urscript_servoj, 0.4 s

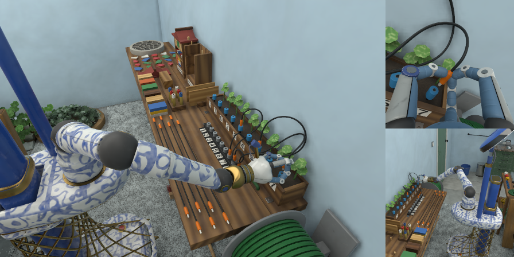R joints 62 66 43 86 127 37 -93, 746 -303 171, 100 -1 -4, -1 -100 3, 6, tips 0 -13 131, 7 8 131, -5 8 130. Torso joints 519. Base. Camera 278 -726 750, 24 76 -61, 95 -32 -3
servoj([1.0859, 1.1566, 0.7585, 1.4935, 2.2125, 0.6387, -1.6201])
rq_move(244)
set_thumb([0.000, -0.013, 0.131])
set_index([0.007, 0.008, 0.131])
set_middle([-0.005, 0.008, 0.130])
set_torso([0.519])
set_base([0.000, 0.000, 0.0000])

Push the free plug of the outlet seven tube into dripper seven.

servoj([1.0777, 1.1926, 0.7489, 1.4739, 2.1880, 0.6617, -1.6131])
rq_move(223)
set_thumb([0.000, 0.010, 0.112])
set_index([-0.019, -0.011, 0.100])
set_middle([0.017, -0.010, 0.102])
set_base([0.000, 0.000, 0.0002])
